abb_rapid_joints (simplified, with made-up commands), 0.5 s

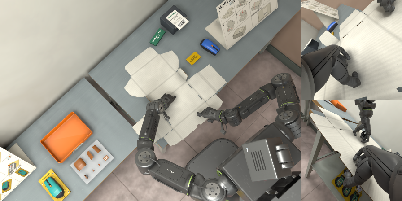R joints 35 47 -87 133 -5 -63 75, 344 -45 -1, 11 17 -98, 90 41 18, 25, tips 13 13 91, 13 65 91, 5 37 63, -8 34 55, -18 33 50. L joints 73 30 -100 79 105 -38 -45, 529 49 0, 1 0 -100, -17 98 0, 25, tips 13 -13 90, 13 -65 91, 5 -37 63, -8 -34 56, -18 -33 50. Torso joints 716. Base. Camera 214 311 1540, 25 -12 -96, -63 -77 -7
T_ROB_R: MoveAbsJ [35.5,46.7,-87.4,132.5,-5.1,-63.4,74.6], v10, fine, tool0;
T_ROB_R: g_MoveTo 25.2;
T_ROB_R: Set_thumb [13.1,13.1,90.8];
T_ROB_R: Set_index [13.4,65.2,91.1];
T_ROB_R: Set_middle [5.1,36.6,62.8];
T_ROB_R: Set_ring [-8.3,33.6,55.1];
T_ROB_R: Set_little [-17.8,32.8,49.8];
T_ROB_L: MoveAbsJ [72.6,30.3,-100.2,78.6,105.2,-38.2,-45.0], v10, fine, tool0;
T_ROB_L: g_MoveTo 25.2;
T_ROB_L: Set_thumb [13.3,-13.1,90.3];
T_ROB_L: Set_index [13.3,-65.1,90.8];
T_ROB_L: Set_middle [5.4,-36.6,62.8];
T_ROB_L: Set_ring [-8.3,-33.9,55.8];
T_ROB_L: Set_little [-17.9,-33.2,49.9];
Set_torso [715.6];
Set_base [0.0,0.0,0.0];

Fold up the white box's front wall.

T_ROB_R: MoveAbsJ [37.3,46.5,-86.3,131.4,-2.0,-62.5,73.5], v30, fine, tool0;
T_ROB_R: Set_thumb [13.1,13.3,90.8];
T_ROB_R: Set_index [13.4,65.4,91.1];
T_ROB_R: Set_middle [5.1,36.4,63.1];
T_ROB_R: Set_ring [-8.3,33.7,54.9];
T_ROB_R: Set_little [-17.2,32.9,50.0];
T_ROB_L: MoveAbsJ [71.8,29.7,-100.2,77.2,105.5,-38.1,-45.9], v20, fine, tool0;
T_ROB_L: g_MoveTo 27.1;
T_ROB_L: Set_thumb [13.6,-13.1,91.2];
T_ROB_L: Set_index [12.3,-69.1,94.8];
T_ROB_L: Set_middle [4.6,-36.8,62.4];
T_ROB_L: Set_ring [-8.9,-34.0,55.4];
T_ROB_L: Set_little [-17.7,-33.3,49.8];
Set_base [-0.2,0.2,0.0];
